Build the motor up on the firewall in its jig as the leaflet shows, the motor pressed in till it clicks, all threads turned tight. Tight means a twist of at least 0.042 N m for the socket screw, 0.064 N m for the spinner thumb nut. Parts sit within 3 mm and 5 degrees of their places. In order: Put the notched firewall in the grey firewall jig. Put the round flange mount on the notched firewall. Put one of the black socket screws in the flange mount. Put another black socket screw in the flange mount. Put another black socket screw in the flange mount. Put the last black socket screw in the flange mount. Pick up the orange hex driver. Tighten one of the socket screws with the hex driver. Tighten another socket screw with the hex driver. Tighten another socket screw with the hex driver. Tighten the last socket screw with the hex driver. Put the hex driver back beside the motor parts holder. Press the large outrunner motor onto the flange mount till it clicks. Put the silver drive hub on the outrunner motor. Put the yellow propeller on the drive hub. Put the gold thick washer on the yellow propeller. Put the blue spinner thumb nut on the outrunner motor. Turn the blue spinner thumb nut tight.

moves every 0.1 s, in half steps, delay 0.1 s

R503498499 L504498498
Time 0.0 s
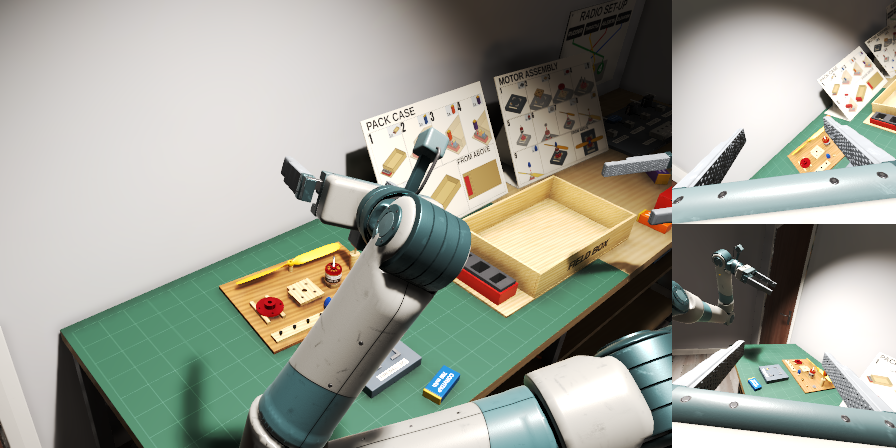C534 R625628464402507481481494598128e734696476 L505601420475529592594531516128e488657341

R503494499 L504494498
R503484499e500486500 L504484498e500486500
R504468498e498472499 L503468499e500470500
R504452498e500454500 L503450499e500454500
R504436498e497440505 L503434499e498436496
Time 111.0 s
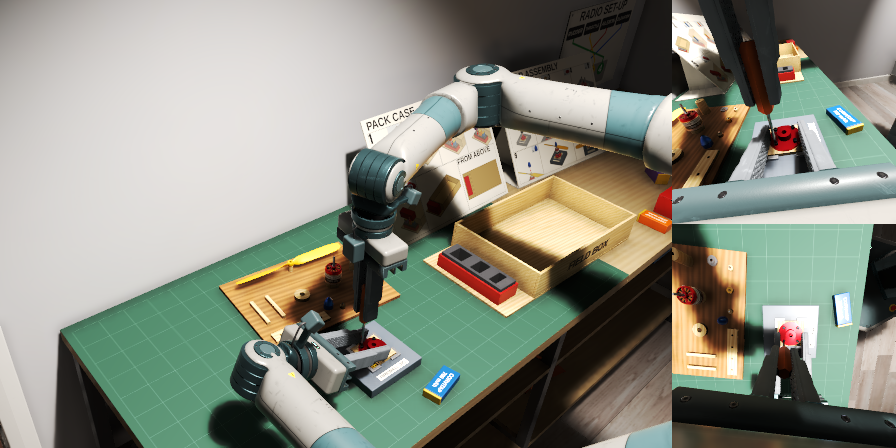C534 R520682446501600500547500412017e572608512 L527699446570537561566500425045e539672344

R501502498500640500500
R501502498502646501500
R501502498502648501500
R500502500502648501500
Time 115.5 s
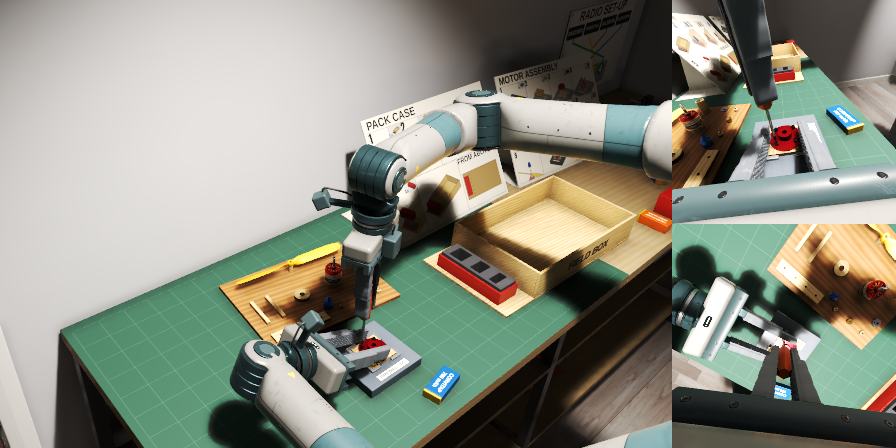C534 R520680446500600500515500599017e574619511 L527699446570537561566500425045e539673344

R503498499497352501500
R503498499497352501500
R501498498499354502500
R501498498499354502500
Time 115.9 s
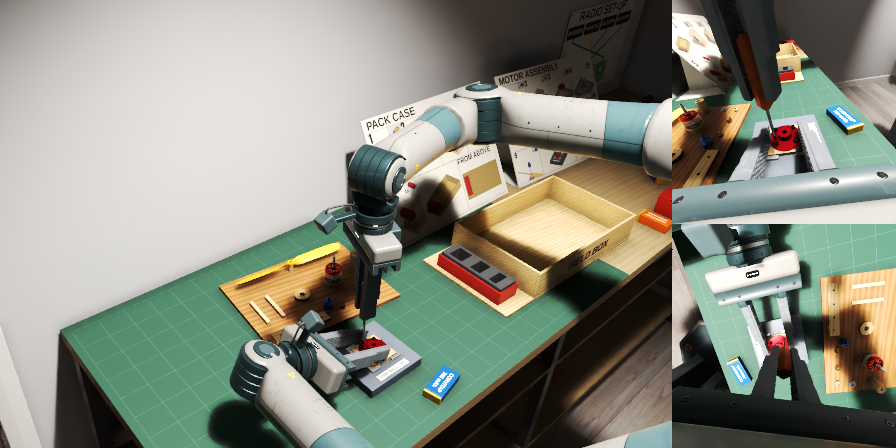C534 R520680446500600499449501586017e574616512 L527699446570537561566500425045e539673344

R501498498500352500500e494476501
R501498498500352500500
R501496498500352500500
R501498498500352500500
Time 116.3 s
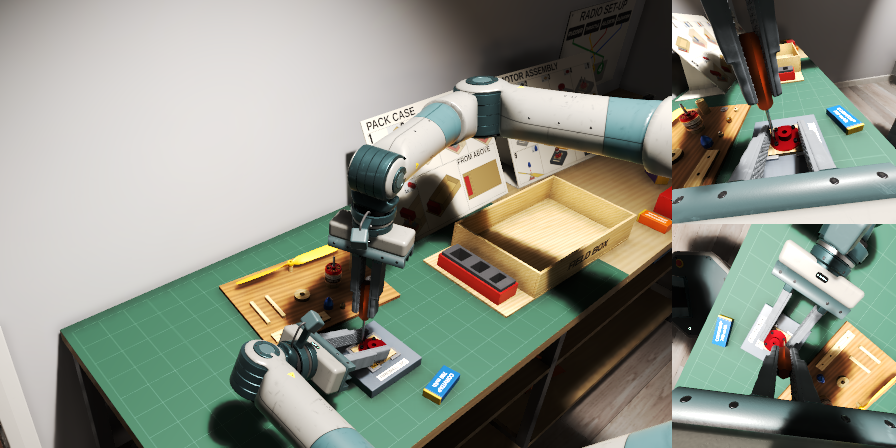C534 R520680446500600500401500516017e573612512 L527699446570537561566500425045e539673344

R501496498499352502500
R503498499500352500500
R503498499500354500500
R501498498500354500500
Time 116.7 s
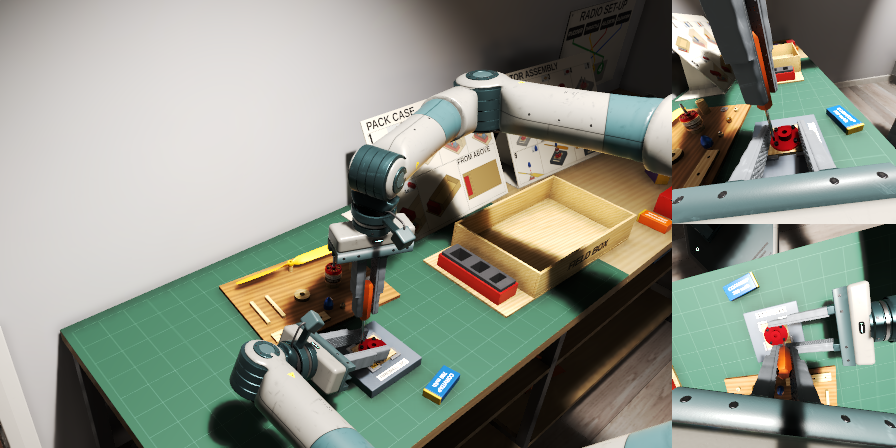C534 R520680446500600500413500450017e573610513 L527699446570537561566500425045e539673344

R501498498500354500500
R501498498500352500500
R501498498500352500500
R501498498500352500500
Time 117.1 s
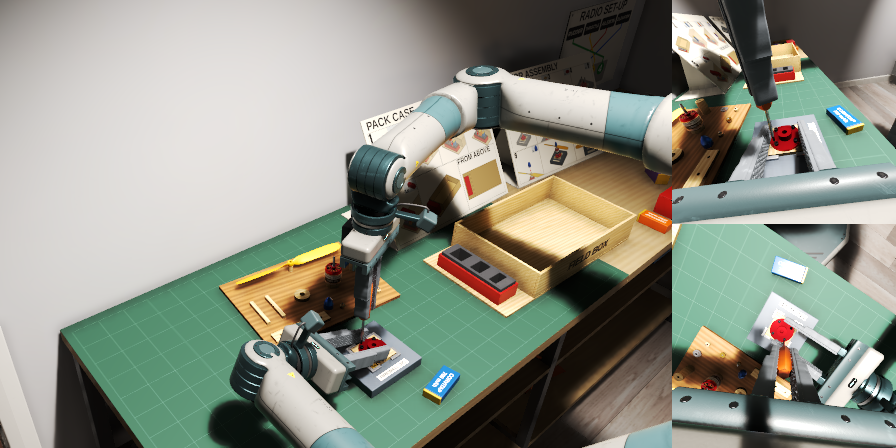C534 R520680446500600500482500402017e572608513 L527699446570537561566500425045e539673344

R501498498500352500500
R501498498500360500500e497484501
R503500499499396502500
R503504499500438500500
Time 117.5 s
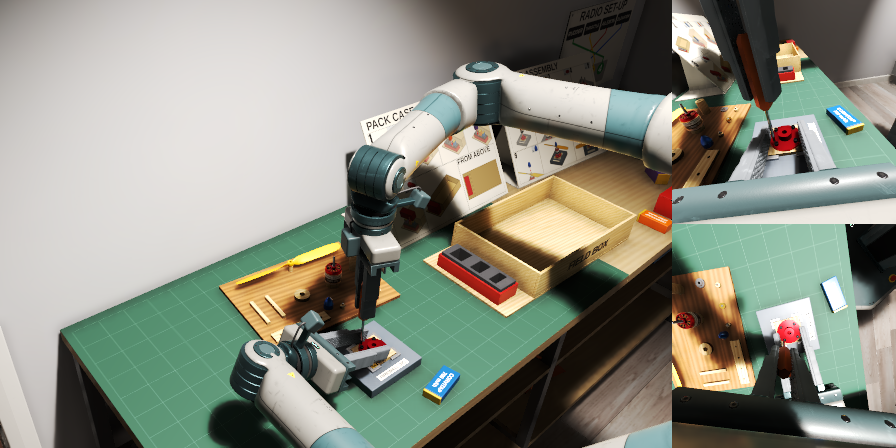C534 R520680446500600500544500410017e572606513 L527699446570537561566500425045e539673344

R504508501
R503508499
R501508498
R501506498
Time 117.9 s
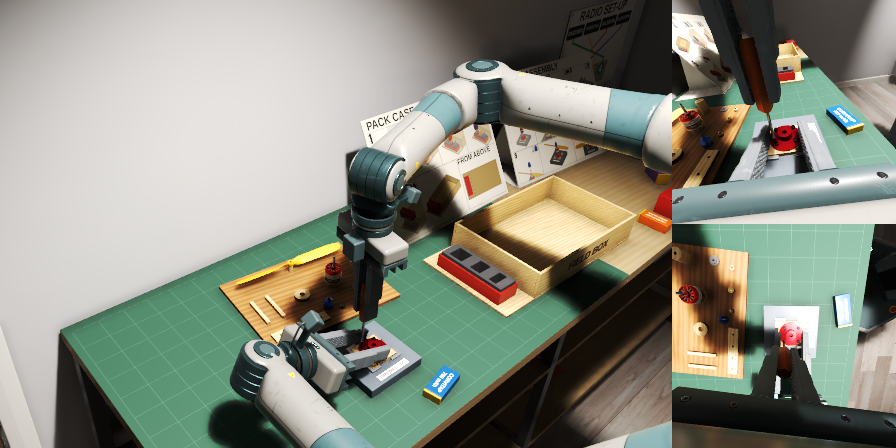C534 R520681447501600500555500416017e572606513 L527699446570537561566500425045e539673344

hold
R499506497499508502500
R499506497499544502500
R499506497500586500500
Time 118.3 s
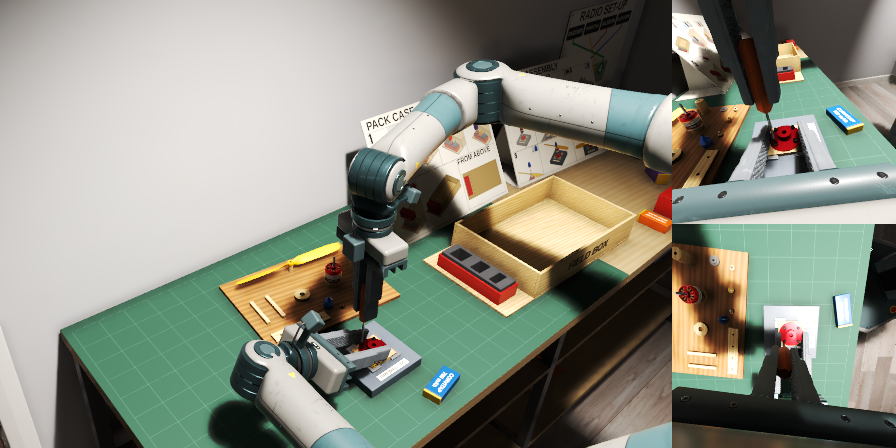C534 R520681447501600500546500411017e572606513 L527699446570537561566500425045e539673344

R499506497500620500500
R501506498500638500500
R501506498501646503500
R501506498501648503500
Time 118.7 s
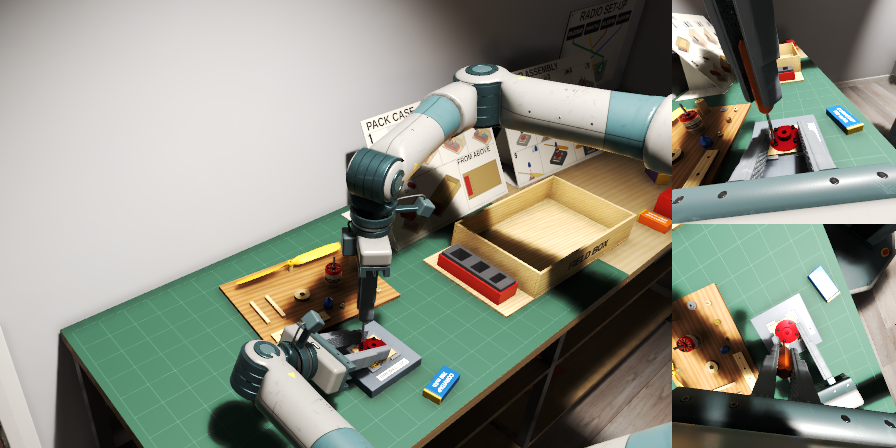C534 R520681446501600500479500402017e572609512 L527699446570537561566500425045e539673344

R501506498501650503500e504518501
R501506498501650503500
R500506500502650501500
R498506499502650501500
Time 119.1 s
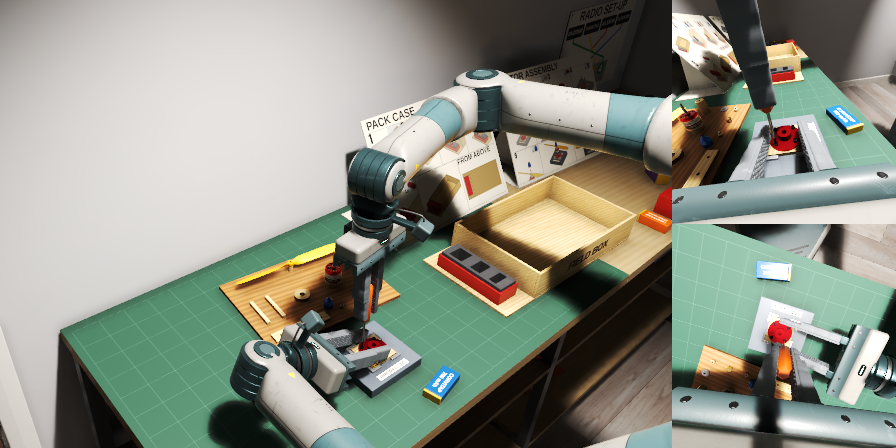C534 R521681446501600500422501438017e573611512 L527699446570537561566500425045e539672344

R500506500502650501500
R500506500502650501500
R502506501502648501500
R502502501502648501500
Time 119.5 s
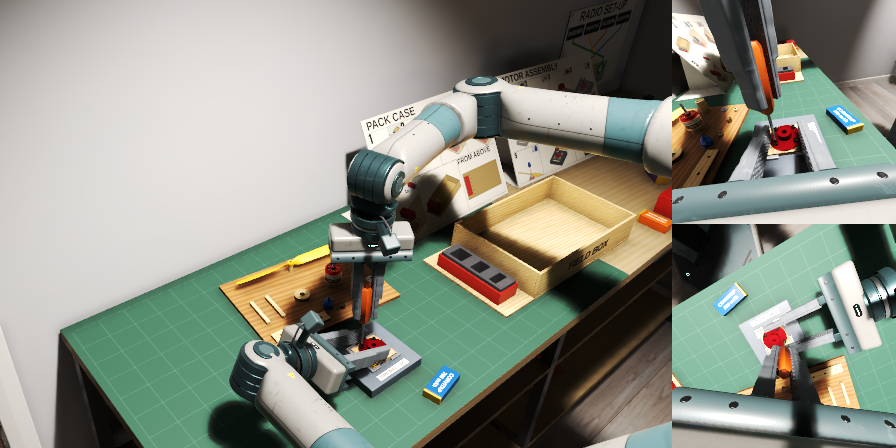C534 R520682446501600499401501511017e573614512 L526699446570537561566500425045e539672344

R502502501503648499500e501518496
R502502501503650499500
R502502501503650499500
R503502499501650498500
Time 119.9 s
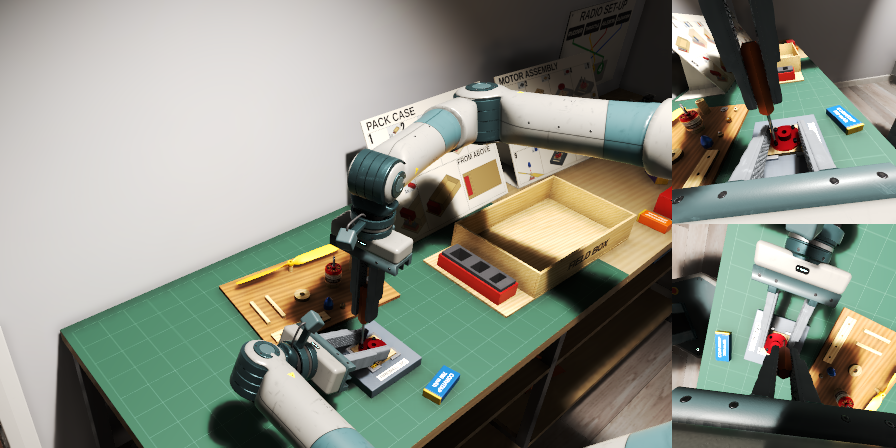C534 R520682446500600499437501577017e574617512 L527699446570537561566500425045e539673344

R503502499501650498500
R503502499501648498500
R503502499501648498500
R503502499501648498500
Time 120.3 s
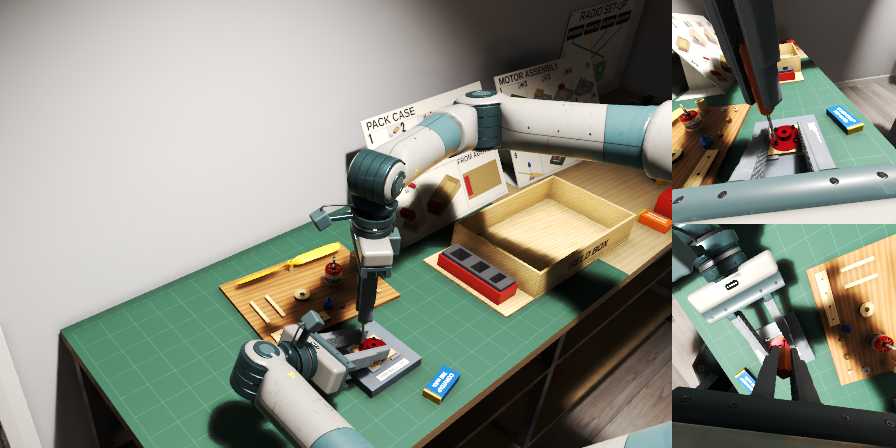C534 R520682446500600499509501600017e574620511 L527699446570537561566500425045e539673344

R504502498501650498500
R504500498501650498500e502522494
R504500498501650498500
R504500498500648500500
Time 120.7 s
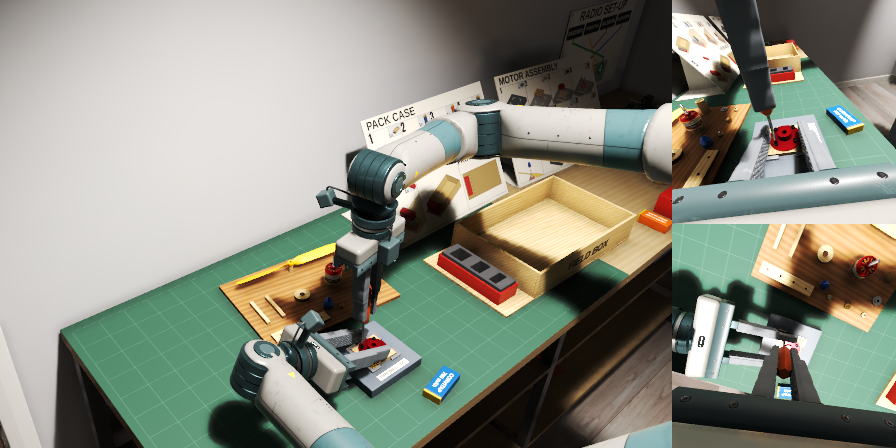C534 R520682446500600500582500557017e575624510 L527699446570537561566500425045e539673344

R504500498500648500500
R502500497500642500500
R501500498500606500500
hold
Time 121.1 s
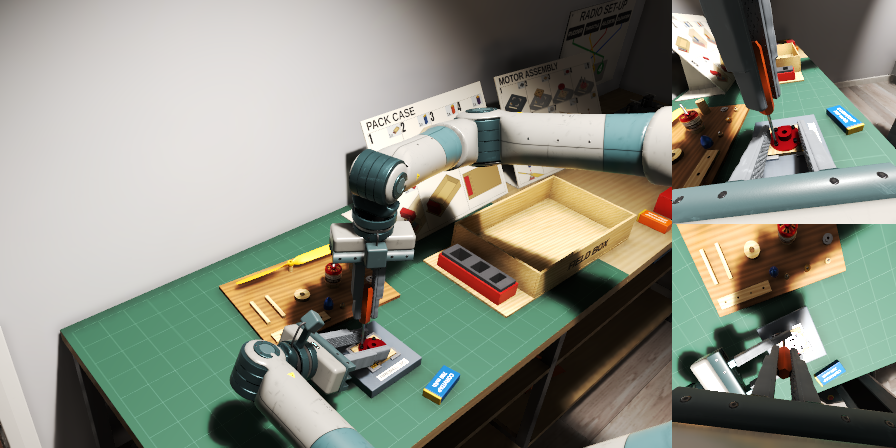C534 R520682446500600500600500496017e575628509 L527699446570537561566500425045e539673344

R501500498498528499500
hold
hold
hold
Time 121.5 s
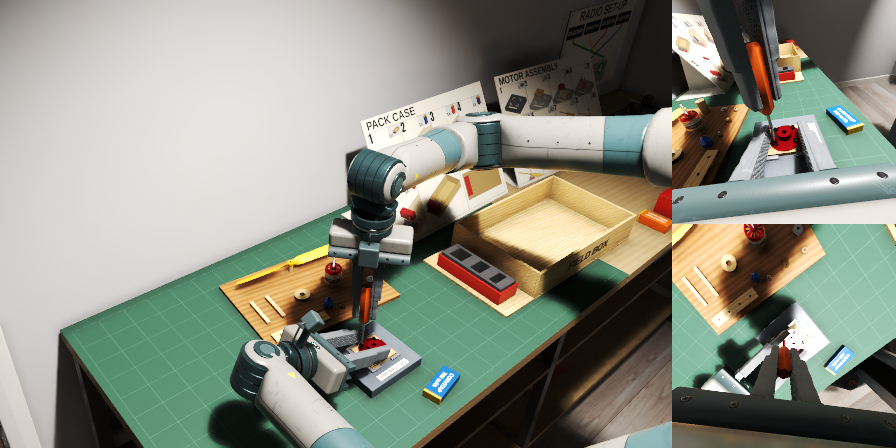C534 R520682447501600500599499484017e575629509 L527699446570537561566500425045e539673344

R502498497
R502494497
R501490498
R501484498500492500500
R501484498500456500500
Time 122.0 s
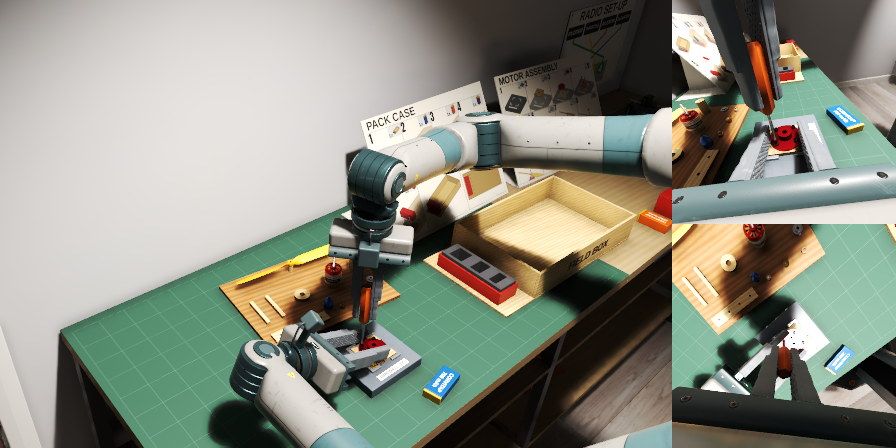C534 R520682446501600500599499485017e575628509 L527699446570537561566500425045e539673344

R501486498499414502500
R501494498500380500500
R501498498499362502500
R500498500500356500500
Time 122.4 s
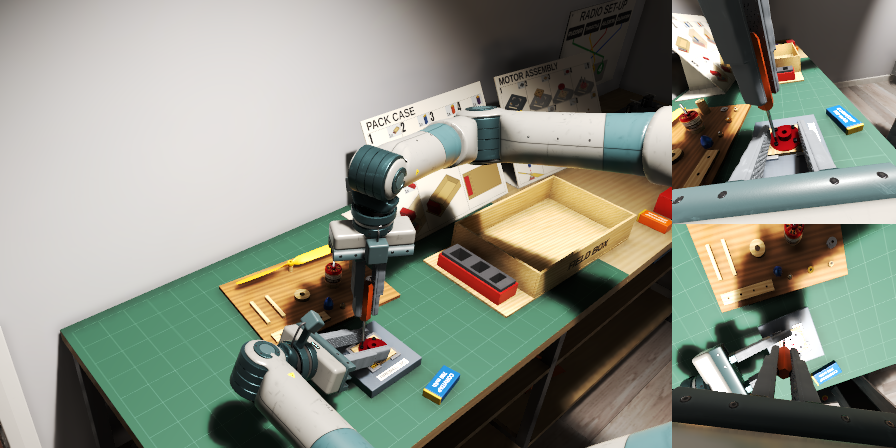C534 R520680446500600500594500535017e575625510 L527699446570537561566500425045e539673344

R503500499499354502500
R501498498499354502500
R503498499499354502500
R501498498499354502500
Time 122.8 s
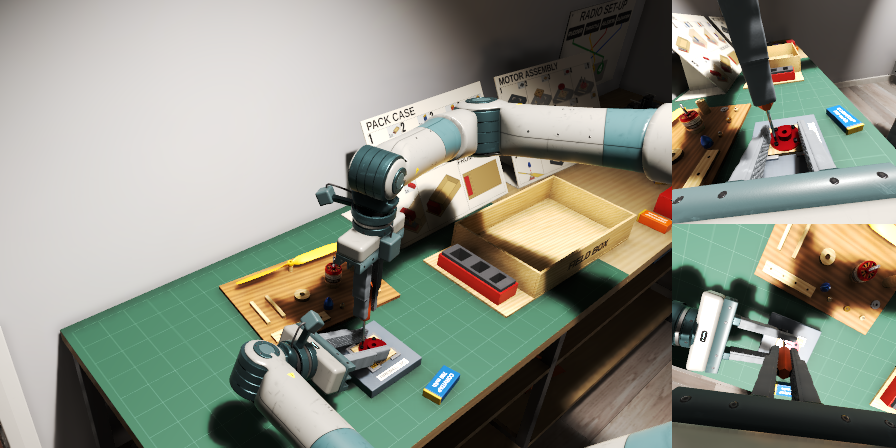C534 R520680446500600500542500591017e574622511 L527699446570537561566500425045e539673344

R501498498500352500500
R501496498500352500500e493472503
R501498498500352500500
R501498498500352500500
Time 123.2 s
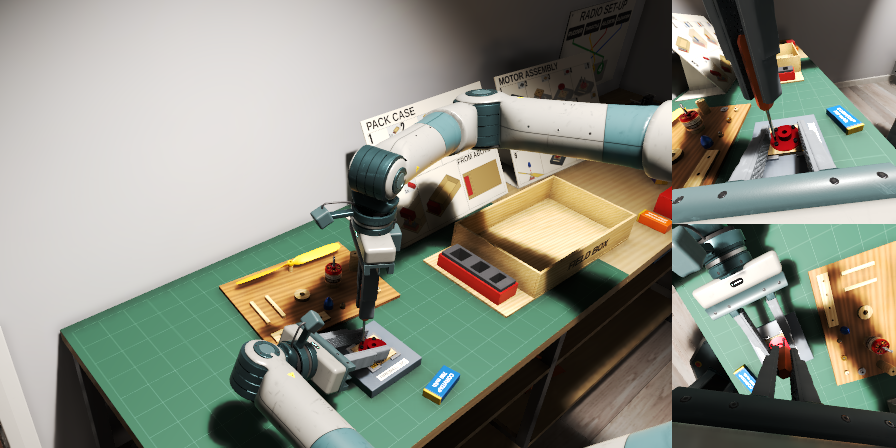C534 R520680446500600500467500594017e574618512 L527699446570537561566500425045e539673344

R501498498500352500500
R501498498498354499500
R501498498498354499500
R501498498497354501500
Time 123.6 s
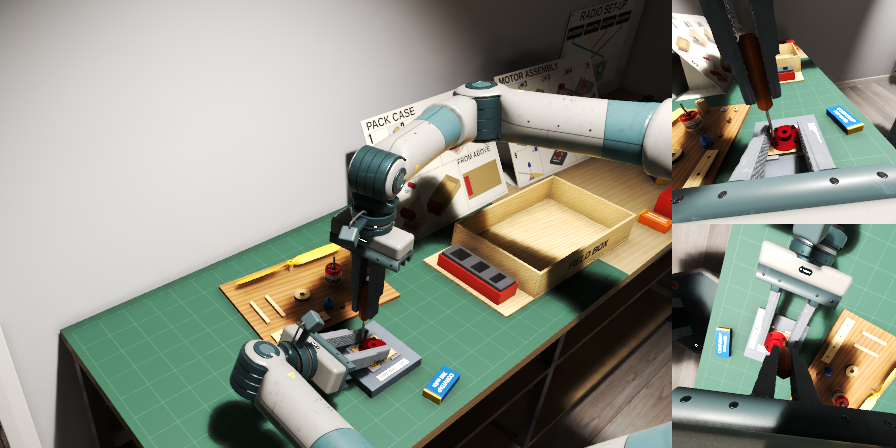C534 R520680446501600500410501544017e573615512 L527699446570537561566500425045e539673344

R501498498499352502500
R503498499499352502500
R503498499500352500500
R501496498500352500500
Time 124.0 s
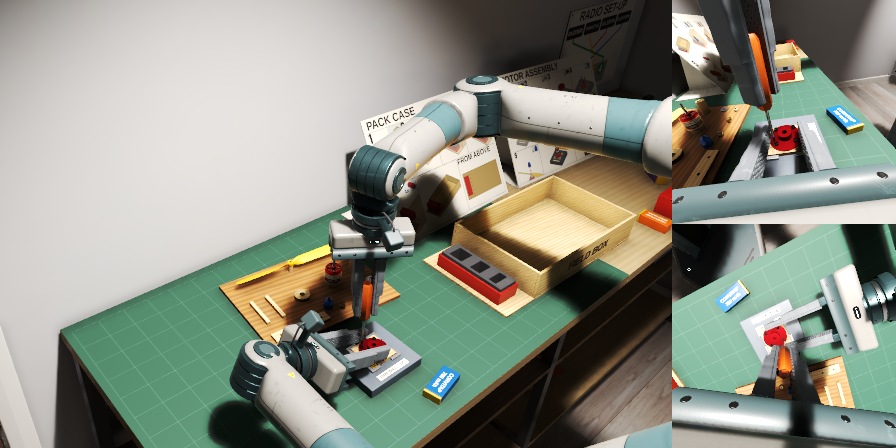C534 R520680446500600500409500459017e573612513 L527699446570537561566500425045e539673344

R501498498500352500500
R502498497500352500500e496480499
R501498498500354500500
R501498498500354500500
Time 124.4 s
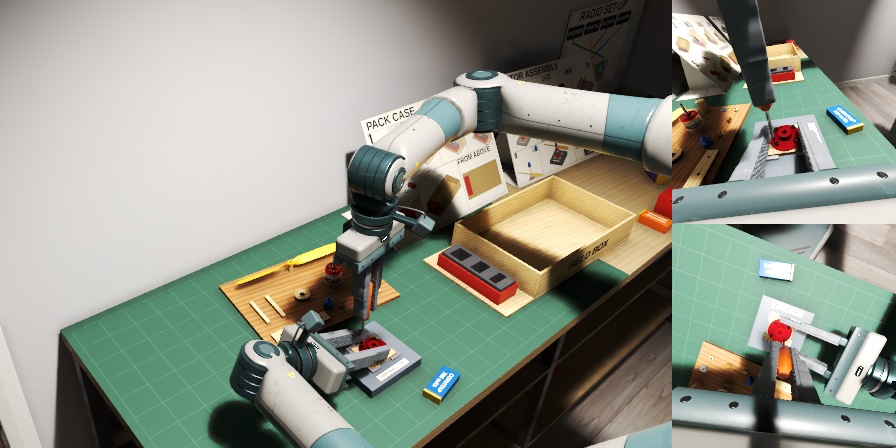C534 R520680446501600500455500411017e573610513 L527699446570537561566500425045e539673344

R501498498499354502500
R501498498499352502500
R503498499499358502500
R503500499500394500500
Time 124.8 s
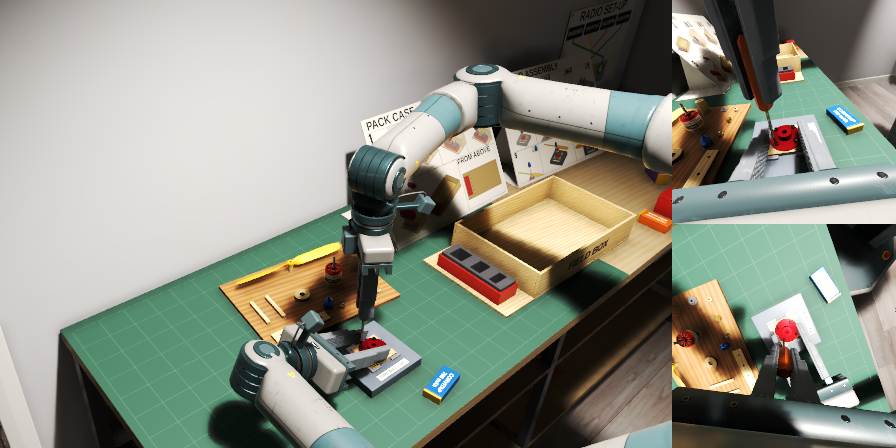C534 R520681446500600500538500408017e572607513 L527699446570537561566500425045e539672344

R503504499
R503506499
R503508499
R503508499
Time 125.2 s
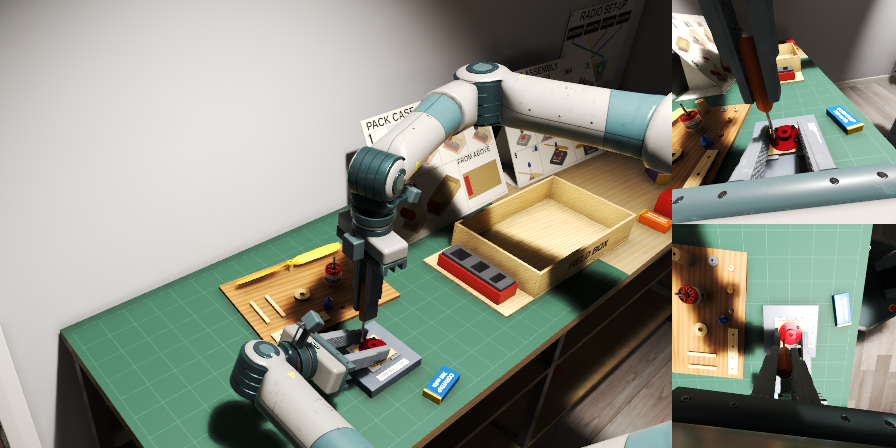C534 R520681446501600500554500416017e572607513 L527699446570537561566500425045e539672344

R501508498
hold
R499502497500506500500
R499502497502542501500
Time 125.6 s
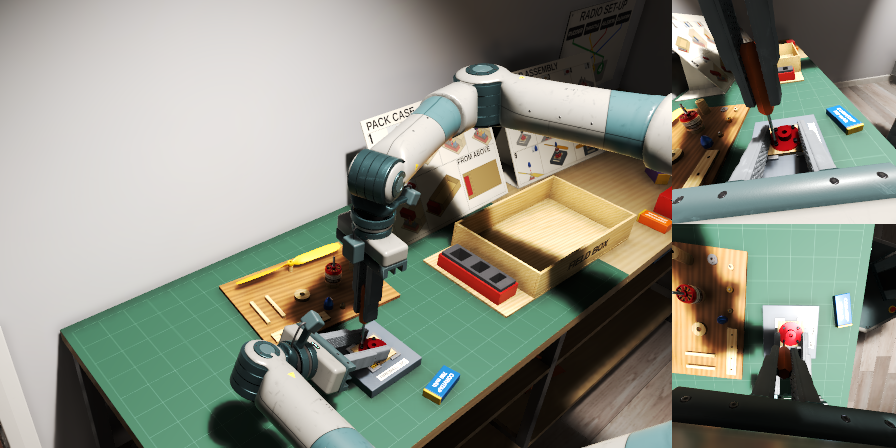C534 R520682446501600500553499415017e572608513 L527699446570537561566500425045e539672344

R499502497502584501500
R501502498502620501500
R501502498502638501500
R500502500501646503500e503516499
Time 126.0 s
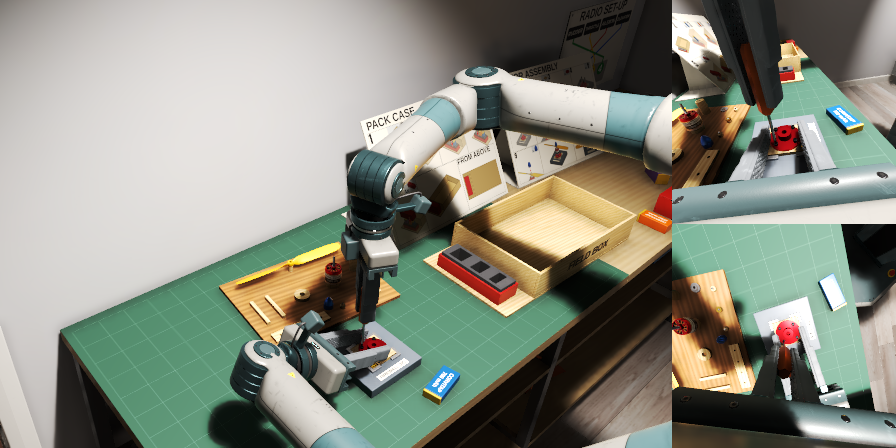C534 R520682446501600500507500400017e572610512 L527699446570537561566500425045e539672344

R500502500502648501500
R500502500502650501500
R500502500502650501500
R500502500502650501500
